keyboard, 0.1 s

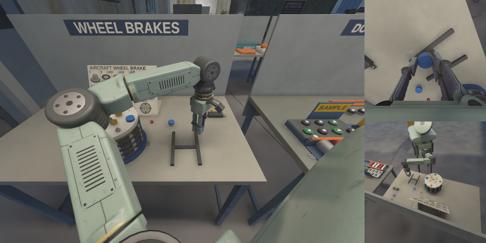R 78 386 426, 1 100 0, -60 0 -80, 35. Base. Head -34 40. Camera 510, 0 64 77, 100 0 0

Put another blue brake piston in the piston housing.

> a26 r10 w7 q2 x5
